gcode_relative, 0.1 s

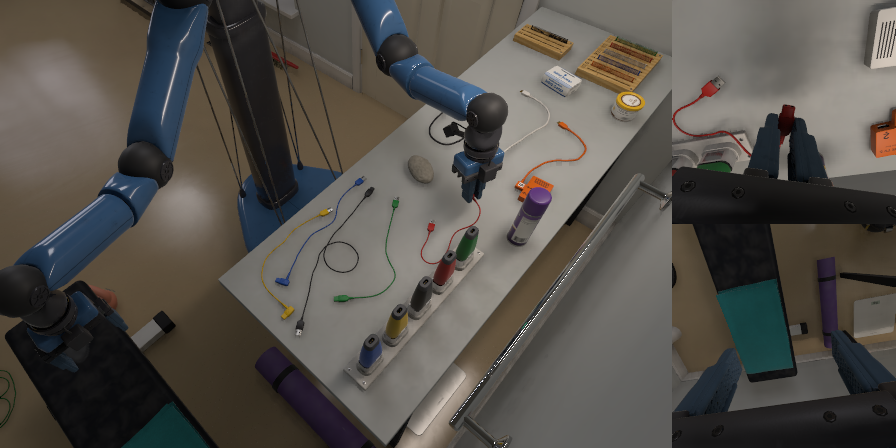R 375 -761 114, 0 0 -100, 0 100 0, 94. L 680 16 76, 12 -4 -99, 39 92 1, 15. Camera 914 -629 900, -41 38 -83, 72 69 -4

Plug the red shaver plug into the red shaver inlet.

T1 G91 G1 X0.1 Y0.0 Z0.0
T2 G91 G1 X-6.4 Y-17.0 Z16.0 A-0.5 B-2.2 C1.5 S0.0
